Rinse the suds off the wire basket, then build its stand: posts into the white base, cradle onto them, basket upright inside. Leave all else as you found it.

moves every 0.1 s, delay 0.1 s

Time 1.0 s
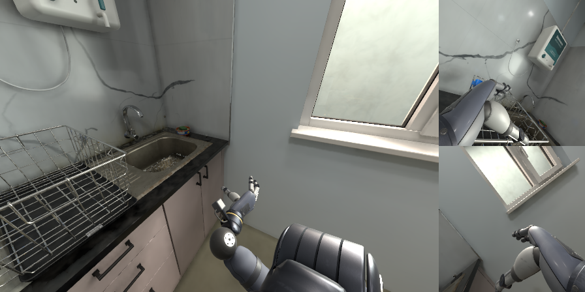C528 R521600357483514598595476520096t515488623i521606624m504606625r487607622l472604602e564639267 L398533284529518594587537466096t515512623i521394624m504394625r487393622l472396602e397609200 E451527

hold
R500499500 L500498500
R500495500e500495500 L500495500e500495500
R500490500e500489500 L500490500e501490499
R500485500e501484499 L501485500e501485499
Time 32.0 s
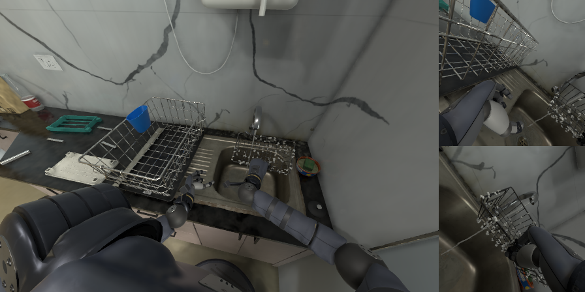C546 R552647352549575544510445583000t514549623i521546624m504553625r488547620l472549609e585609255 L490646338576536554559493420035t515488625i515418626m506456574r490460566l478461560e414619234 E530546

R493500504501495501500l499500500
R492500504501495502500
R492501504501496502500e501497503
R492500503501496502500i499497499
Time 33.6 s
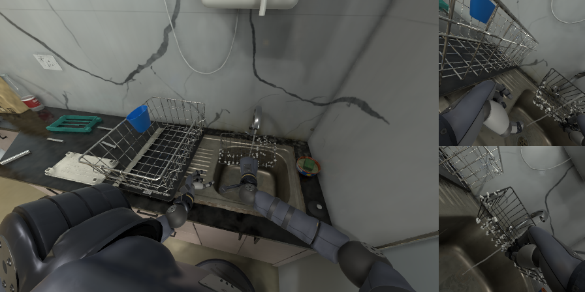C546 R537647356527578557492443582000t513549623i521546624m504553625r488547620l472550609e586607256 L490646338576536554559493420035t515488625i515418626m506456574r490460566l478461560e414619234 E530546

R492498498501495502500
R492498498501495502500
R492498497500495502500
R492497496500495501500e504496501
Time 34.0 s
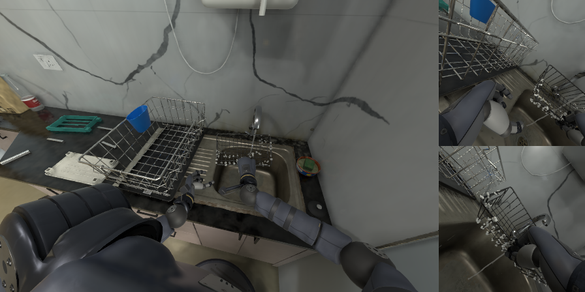C546 R533647355520578559487442581000t513549623i521546624m504553625r488547620l472550609e587607255 L490646338576536554559493420035t515488625i515418626m506456574r490460566l478461560e414619234 E530546

R492497496501496501500e504496501
R492497496501496502500e503498500
R492497496500495502500e503499499
R492497496500495502500l499500500
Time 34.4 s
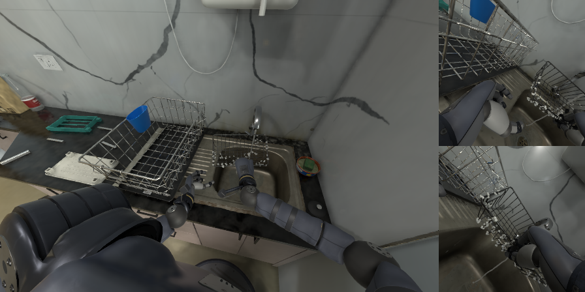C546 R529646354514579560483442580000t513549623i521546624m504553625r488547620l472550609e589606255 L490646338576536554559493420035t515488625i515418626m506456574r490460566l478461560e414619234 E530546

R492497495500495502500
R493497496500496502500
R495498500500497501500
R496498504501498501500
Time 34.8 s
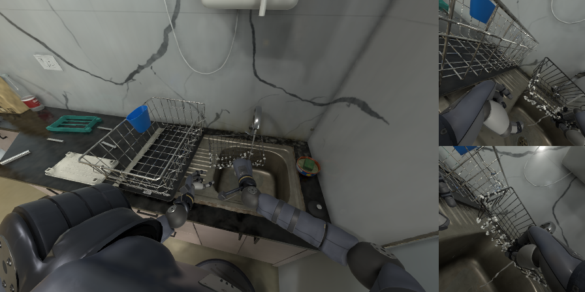C546 R525645352507579561479442579000t513549623i521546624m504553625r488547620l472550609e590606255 L489646338576536554559493420035t515488625i515418626m506456574r490460566l478461560e414619234 E530546

R497498508i500497499
R498499511500499500500l500499500
R498499512
R499499512i499498499r500499499
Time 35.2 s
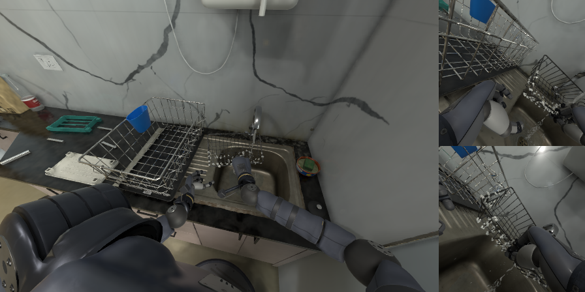C546 R524645355505579561477442578000t514549623i521546624m504553625r488547620l472550609e589605257 L490646338576536554559493420035t515488625i515418626m506456574r490460566l478461560e414619234 E530546

R499499512
R498499512
R499499513
R499499512i500497499
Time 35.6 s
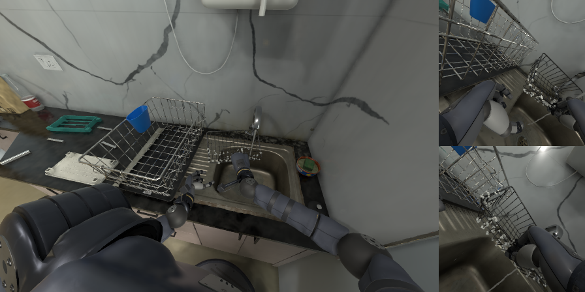C546 R523645361505579561477442578000t514549623i521546624m504553625r488547620l472550610e585604260 L490646338576536554559493420035t515488625i515418626m506456574r490460566l478461560e414619234 E530546

R499499507e496496505
Re500497503
Ri499498499
hold
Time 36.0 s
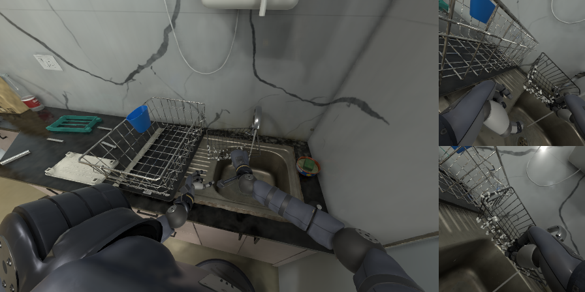C546 R523645365505579561477442578000t514549623i521546624m504553625r488547620l472550610e583602262 L490646338576536554559493420035t515488625i515418626m506456574r490460566l478461560e414619234 E530546

hold
hold
hold
R500499505
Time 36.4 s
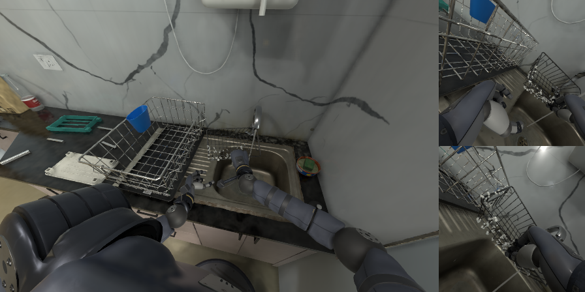C546 R523644364505579561477442578000t514549623i521546624m504553625r488547620l472550610e583602262 L490646338576536554559493420035t515488625i515418626m506456574r490460566l478461560e414619234 E530546

R499499510
R498499513
R499500512l500499500
R500500511501501500500
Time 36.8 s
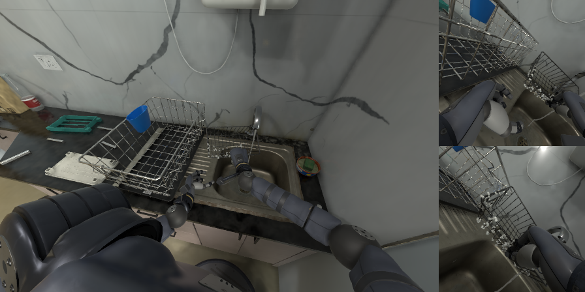C546 R522644368505579561477442578000t514549623i521546624m504553625r488547620l472550610e581602264 L489646338576536554559493420035t515488625i515418626m506456574r490460566l478461560e414619234 E530546

R502500510
R504500507500502500500
R508501504500504499500
R509502503501504498500
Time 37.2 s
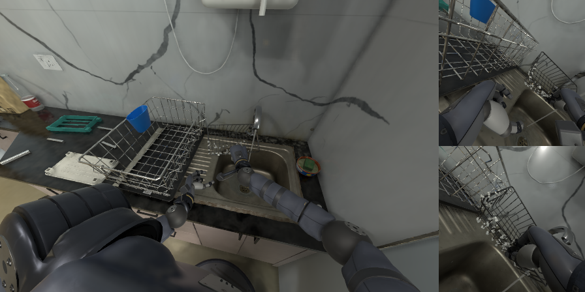C546 R523645373507579561478442578000t514549623i521546624m504553625r488547620l472549610e577601265 L490646338576536554559493420035t515488625i515418626m506456574r490460566l478461560e414619234 E530546

R509502502501504498500
R510501501501505499500
R510501501500505499500
R510502501500505498500
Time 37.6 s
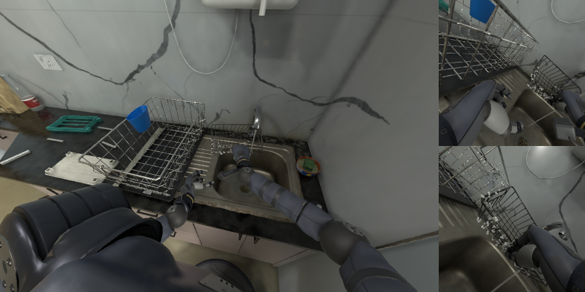C546 R528646374513579560483442579000t513549623i521546624m504553625r488547620l472549610e576602265 L490646338576536554559493420035t515488625i515418626m506456574r490460566l478461560e414619234 E530546

R511501501501505498500e500498502
R511501501501504498500e501497502
R511500502500504498500e499499501
R510501502500505498500
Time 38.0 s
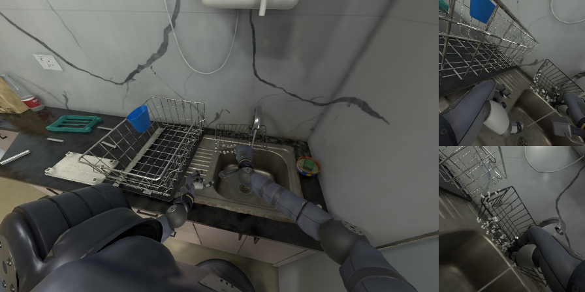C546 R533647375519578559487442581000t513549623i521546624m504553625r488547620l472549610e576601266 L490646338576536554559493420035t515488625i515418626m506456574r490460566l478461560e414619234 E530546

R511501501500505498500
R511500500500505499500
R511500500500505499500
R511500500501505498500r500499500
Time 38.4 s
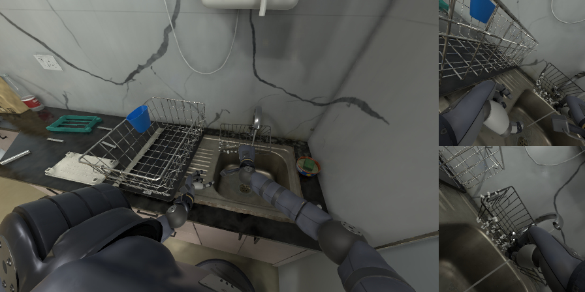C546 R538647375525578557491443582000t513549623i521546624m504553625r488547620l472549610e576602266 L490646338576536554559493420035t515488625i515418626m506456574r490460566l478461560e414619234 E530546

R511500500501505498500
R511500500500505498500
R511500499500504498500
R510499498500504498500
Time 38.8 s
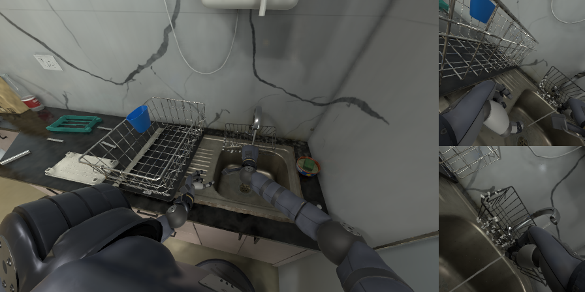C546 R543648375532577555496443582000t513549623i521546624m504553625r488547620l472549610e575602265 L490646338576536554559493420035t515488625i515418626m506456574r490460566l478461560e414619234 E530546

R511499497500505498500
R511499497500505499500
R510499497500505499500
R510499497500505498500
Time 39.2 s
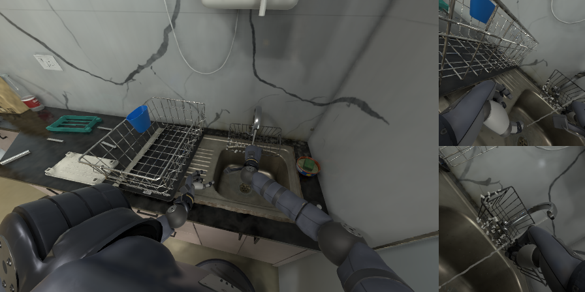C546 R548648374537577552500444583000t513549623i521546624m504553625r488547620l472549610e576602265 L490646338576536554559493420035t515488625i515418626m506456574r490460566l478461560e414619234 E530546

R510499497500505498500e502498502
R510499498500505498500
R510498499500504498500
R510497499500504498500
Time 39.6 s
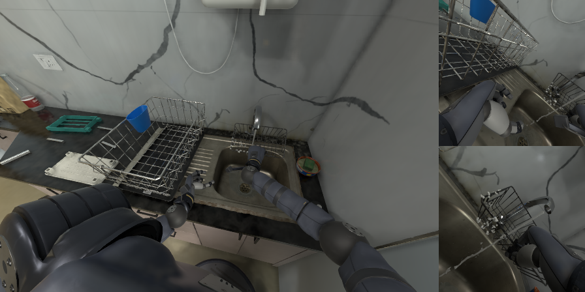C546 R553647373543576548505444583000t513549623i521546624m504553625r488547620l472549610e576602265 L490646338576536554559493420035t515488625i515418626m506456574r490460566l478461560e414619234 E530546

R511497498500505499500
R510498497500505499500
R510498497500504498500l499500500
R510497497500504498500
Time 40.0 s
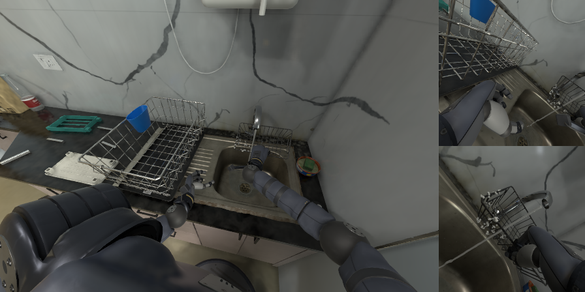C546 R557646372548576545510445583000t513549623i521546624m504553625r488547620l472549610e576602265 L490646338576536554559493420035t515488625i515418626m506456574r490460566l478461560e414619234 E530546

R510497496500505498500
R509498495500505498500
R509497493500505498500
R508497492500505498500
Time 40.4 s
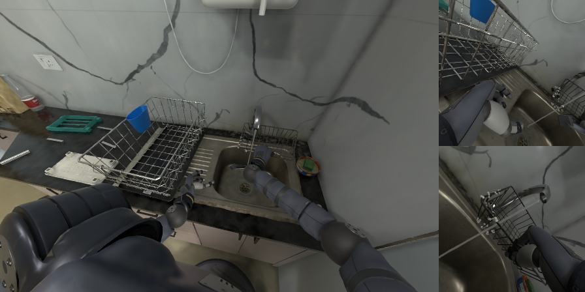C546 R562646370553574541514445582000t513549623i521546624m504553625r488547620l472550610e577602265 L489646338576536554559493420035t515488625i515418626m506456574r490460566l478461560e414619234 E530546

R508497492499504499500l500499499
R508497491499504499500
R508497491500505498500
R504498495
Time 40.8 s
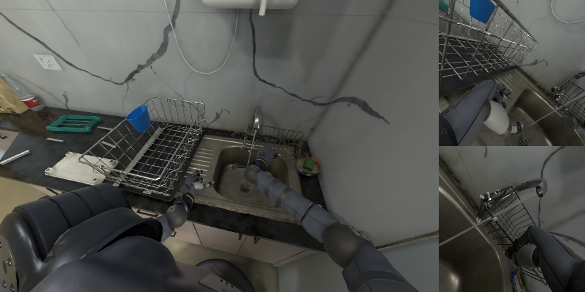C546 R566644367557574536519446582000t513549623i521546624m504553625r488547620l472549609e579603264 L490646338576536554559493420035t515488625i515418626m506456574r490460566l478461560e414619234 E530546

Rl499500500
hold
hold
hold
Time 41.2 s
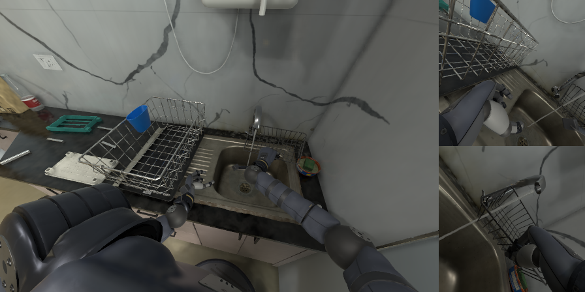C546 R567644365559573535520445581000t513549623i521546624m504553625r488547620l472550609e579603263 L490646338576536554559493420035t515488625i515418626m506456574r490460566l478461560e414619234 E530546

hold
hold
hold
hold
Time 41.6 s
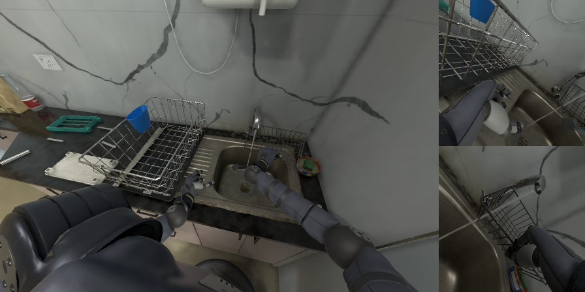C546 R567644365559573535520445581000t513549623i521546624m504553625r488547620l472550609e579603263 L490646338576536554559493420035t515488625i515418626m506456574r490460566l478461560e414619234 E530546

hold
hold
Rr501498499
hold
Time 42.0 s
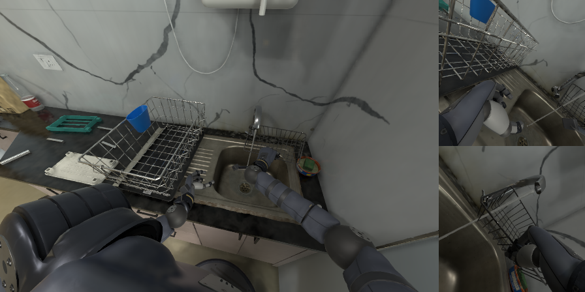C546 R567644365559573535520445581000t513549623i521546624m504553625r488547620l472550609e579603263 L489646338576536554559493420035t515488625i515418626m506456574r490460566l478461560e414619234 E530546

hold
R500499499
hold
hold
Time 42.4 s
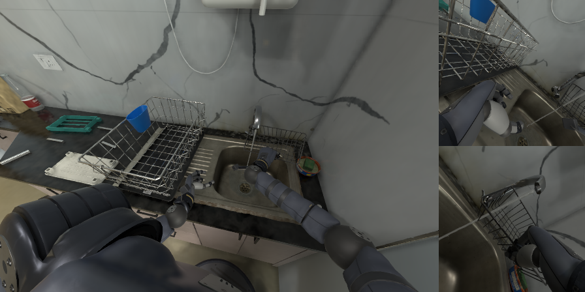C546 R567644365559573535520445581000t513549623i521546624m504553625r488547620l472550609e579603263 L490646338576536554559493420035t515488625i515418626m506456574r490460566l478461560e414619234 E530546

Rl501500500
hold
R498500493501501501500
R496502479502503502500r500498499l499500500e508505491
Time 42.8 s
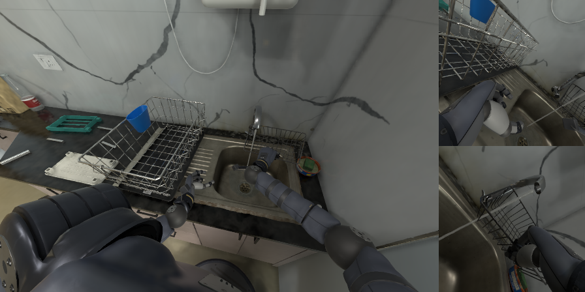C546 R567644365559573535520445581000t514549623i521546624m504553625r488547621l473550609e579603263 L490646338576536554559493420035t515488625i515418626m506456574r490460566l478461560e414619234 E530546

R494504465503504503500e513510484
R492505456504505504500e513516478
R491506450504506504500e511519475
R490506448505507504500e509519474
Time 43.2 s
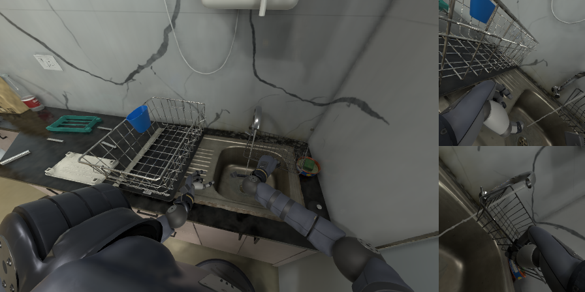C546 R565646352557575534527444578000t513549623i521546624m504553625r488547621l472551609e584608256 L489646338576536554559493420035t515488625i515418626m506456574r490460566l478461560e414619234 E530546

R490506449505507505500e506518474
R490506450504507505500e504517475
R492506455504506504500e502515477
R494505463503505503500e501512481
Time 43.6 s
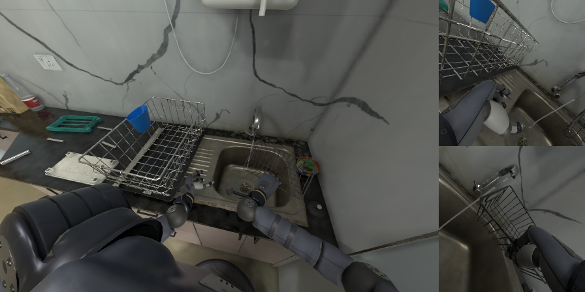C546 R560649329555577534539441571000t513549623i521546624m504553625r488547621l472551609e587616245 L490646338576536554559493420035t515488625i515418626m506456574r490460566l478461560e414619234 E530546

R495503475502503502500
R497501489l499500500
L507501504498500501500
L520504509494501503500
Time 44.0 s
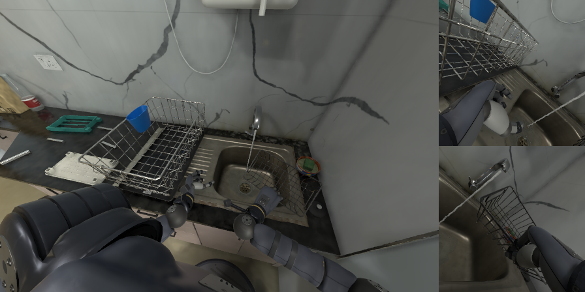C546 R558650318554577534544440567000t513549623i521546624m504553625r488547621l472550609e588619239 L490646338576536554559493420035t515488625i515418626m506456574r490460566l478461560e414619234 E530546

L533506514490503504500e504514548
L542508519487504505500e514518558
L547509522486504505500e528520558
L549508523486503505500e538518554
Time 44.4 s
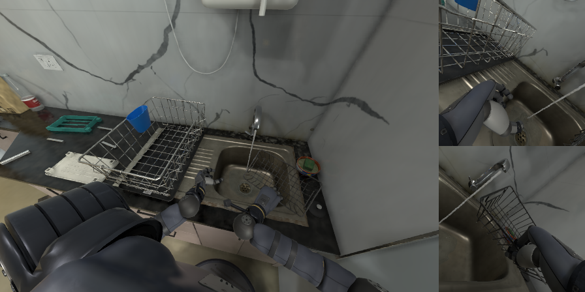C546 R558650318554577534544440567000t513549623i521546624m504553625r488547621l472551609e588619239 L503649344576547545557486419035t515488625i515418626m506456574r490460566l478461560e418625252 E530546

L548507525486502504500e545514549
L547506527487502503500e549509545
L545504530488501502500e549504542
L542503534490500500500e548499539
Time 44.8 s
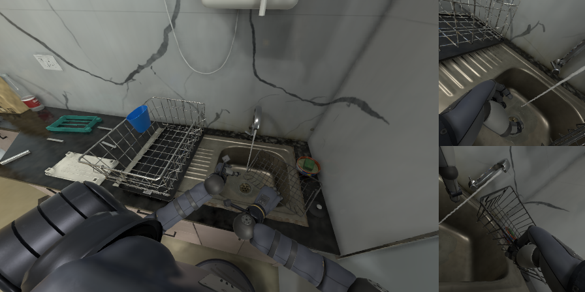C546 R558650318554577534544440567000t513549623i521546624m504553625r488547621l472551609e588619239 L524653355574559532556472422035t515488625i515418626m506456574r490460566l478461560e437632274 E530546

L536502538492499497500e543495534
L529500543494496493500e537492529
L520497547498494489500e527490526
L509494550503493485500e510488526
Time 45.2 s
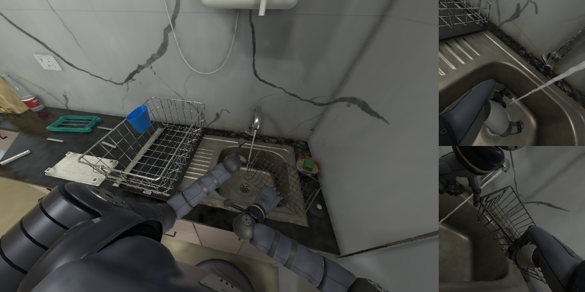C546 R558650318554577533544440567000t513549623i521546624m504553625r488547621l472551609e588619239 L541654371576559525556460427035t515488625i515418626m506456574r490460566l478461560e456630290 E530546

L498492551506492481500e501490520
L489490551509491479500e502494511
L486490548510491479500e506497506
L488491543510492481500e512496506
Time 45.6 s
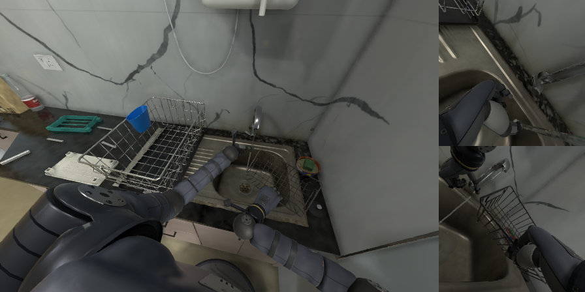C546 R558650318554577534544440567000t513549623i521546624m504553625r488547621l472551609e588619239 L543651394585536538551450430035t515488625i515418626m506456574r490460566l478461560e460626299 E530546

L497494535508493486500e519493508
L510499524504496493500
L514497514502499498500
L511490506502501500500
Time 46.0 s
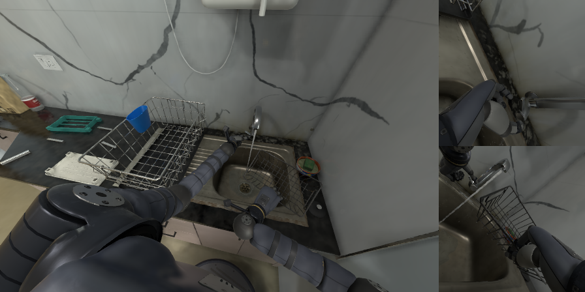C546 R558650318554577534544440567000t513549623i521546624m504553625r488547621l472551609e588619239 L543647410587513548547448429035t515488625i515418626m506456574r490460566l478461560e468622303 E530546

L507485501502502499500
L505484498502503499500
L506485497503503499500
L509484497503504499500
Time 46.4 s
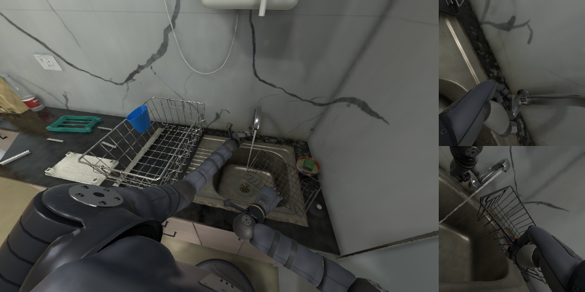C546 R558650318554577533544440567000t513549623i521546624m504553625r488547621l472551609e588619239 L547642411588512545544449426036t515488625i515417625m506456574r490460566l478461560e470620305 E530546

L511487497503504499500
L512489497503504499500i501503500
L512492497502503499500
L511495497502502499500i501504500
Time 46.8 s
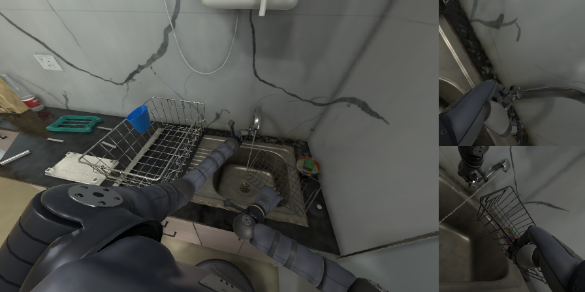C546 R558650318554577533544440567000t513549623i521546624m504553625r488547621l472551609e588619239 L551637410591508541540452422037t515488625i515416625m506456574r490460566l478461560e469619307 E530546

L509498497
Li501504500
Rl499500500 Li500505500
L501500499
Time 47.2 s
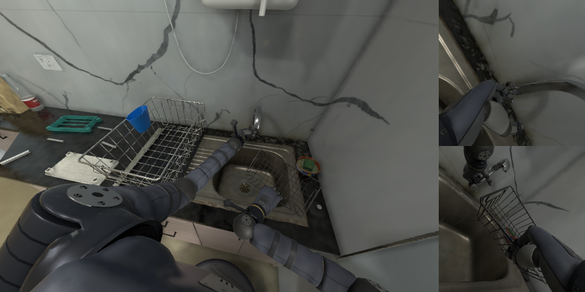C546 R558650318554577533544440567000t513549623i521546624m504553625r488547621l472551609e588619239 L554635409592507539538453421036t515488625i515417625m506456574r490460566l478461560e471619307 E530546

hold
hold
hold
Li500505500
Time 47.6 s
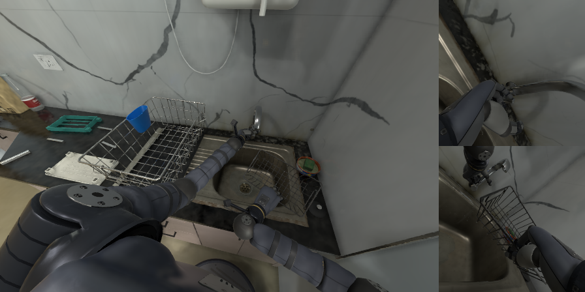C546 R558650318554577533544440567000t513549623i521546624m504553625r488547621l472551610e588619239 L554635409592507540538453421036t515488625i515418625m506456574r490460566l478461560e472619307 E530546

Rm500495498
hold
hold
hold
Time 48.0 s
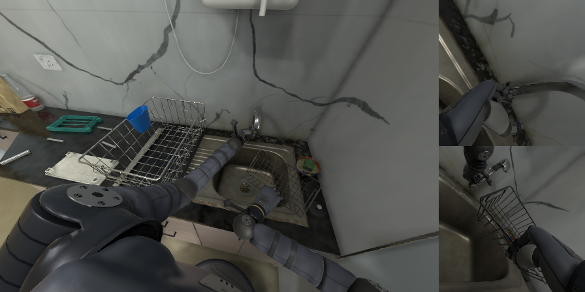C546 R558650318554577533544440567000t513549623i521546624m504553625r488547621l472551610e588619239 L554635409592507540538453421036t515488625i515418625m506456574r490460566l478461560e472619307 E530546

hold
hold
hold
hold
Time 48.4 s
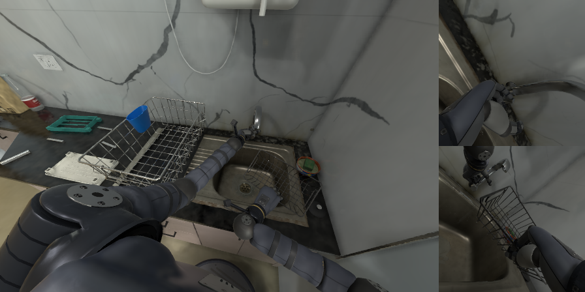C546 R558650318554577533544440567000t513549623i521546624m504553625r488547621l472551609e588619239 L554635409592507540538453421036t515488625i515418625m506456574r490460566l478461560e472619307 E530546

Li500505500
hold
Li500506500
hold
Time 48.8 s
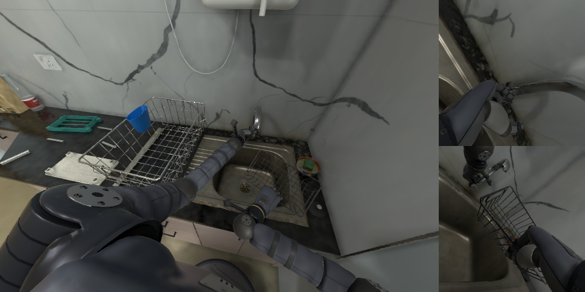C546 R558650318554577533544440567000t513549623i521546624m504553625r488547621l472551609e588619239 L554635409592507540538453421036t515488625i515418625m506456574r490460566l478461560e472619307 E530546

hold
hold
Li501506499
L501500498500501500500
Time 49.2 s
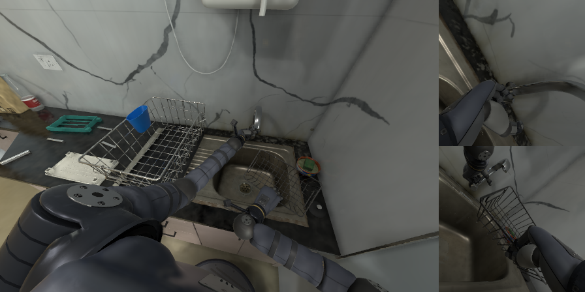C546 R558650318554577533544440567000t513549623i521546624m504553625r488547621l472551609e588619239 L554635409592507540538453421036t515488625i515418626m506456574r490460566l478461560e472619307 E530546

hold
hold
L495499487500500500500i500506500
L489500475t500496500i500503500e482516481
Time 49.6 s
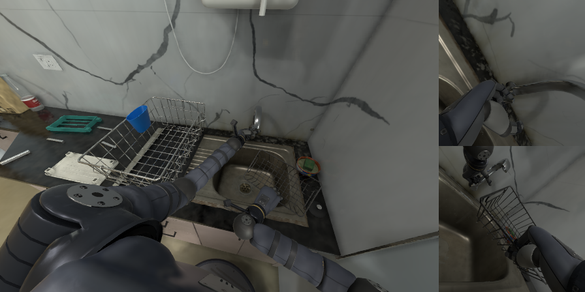C546 R558650318554577533544440567000t513549623i521546624m504553625r488547621l472551609e588619239 L554636409592507539538453420036t515488625i516418625m506456574r490460566l478461560e471619307 E530546

L486502464502500503500t500489500i499499501e476520473
R500499499 L485506459505502506500t499489500
L487516464510505513500t500501500i500502500
L488523472516508521500t500499499i500510499m500500499r500500499l501500499
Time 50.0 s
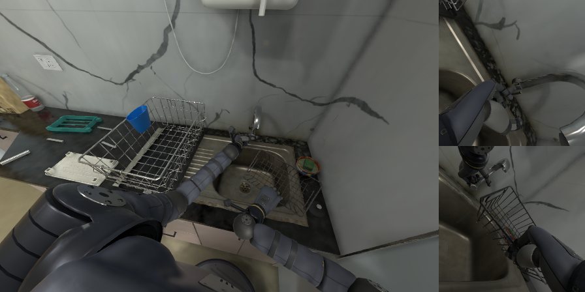C546 R558650318554577534544440567000t513549623i521546624m504553625r488547621l472551609e588619239 L549637395592510539539457418027t515479625i515419626m506456574r490460566l478461560e462627296 E530546

L484520471519508523500t500497500i500502500m500501500r500499500l501500500
L478512466519507520500t500496500i500505500m500500501r500499500
L473499462517505514500t500496500i500505500m500500501r500500501e467508467
Rl500499500 L469488461513502508500t500497500e466505464
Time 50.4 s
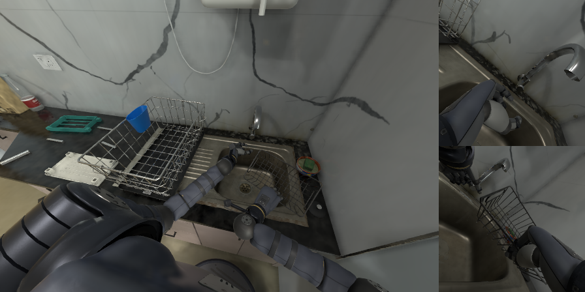C546 R558650318554577533544440567000t513549623i521546624m504553625r488547621l472551609e588619239 L541645381589530534537493408022t515477625i515424626m506457574r490459566l479461560e451631285 E530546

L468481463509500502500t500499500i500501500e469503462
R500499501499501499500t503510496 L469477466506498499500t500494499i500506499m500500499r500500499l500500499e472500462
R501498506495504495500e487502507 L469474468504497497500t500499500i500503500
R500495510490506493500l499500500e479504510 L469473469503497496500t500496499i500505499
